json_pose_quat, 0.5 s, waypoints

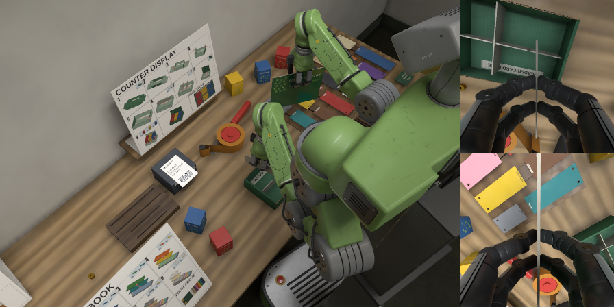R 541 -153 230, 0 0 -100, -96 29 0, 0, tips 18 -4 146, 18 7 145, -18 6 146, -18 -5 146. L 374 114 139, 0 1 -100, -44 90 1, 0, tips 18 5 146, 18 -7 146, -18 -6 146, -18 5 146. Base. Camera -158 577 1272, 46 -29 -84, -55 -84 -1
{"right": {"position": [0.541, -0.153, 0.230], "rotation": [0.001, -0.598, 0.802, -0.002], "gripper": 0.000, "thumb": [0.018, -0.004, 0.146], "index": [0.018, 0.007, 0.145], "middle": [-0.018, 0.006, 0.146], "ring": [-0.018, -0.005, 0.146]}, "left": {"position": [0.374, 0.114, 0.139], "rotation": [0.003, -0.226, 0.974, 0.005], "gripper": 0.000, "thumb": [0.018, 0.005, 0.146], "index": [0.018, -0.007, 0.146], "middle": [-0.018, -0.006, 0.146], "ring": [-0.018, 0.005, 0.146]}, "base": [0.000, 0.000, 0.000]}

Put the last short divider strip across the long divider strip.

{"right": {"rotation": [0.001, -0.598, 0.802, -0.003], "thumb": [0.018, 0.018, 0.133], "index": [0.018, -0.024, 0.125], "middle": [-0.018, -0.023, 0.129], "ring": [-0.018, 0.022, 0.130]}, "left": {"position": [0.343, 0.079, 0.109], "rotation": [-0.003, -0.131, 0.991, -0.001], "thumb": [0.018, -0.016, 0.134], "index": [0.018, 0.024, 0.127], "middle": [-0.018, 0.021, 0.128], "ring": [-0.018, -0.025, 0.127]}}
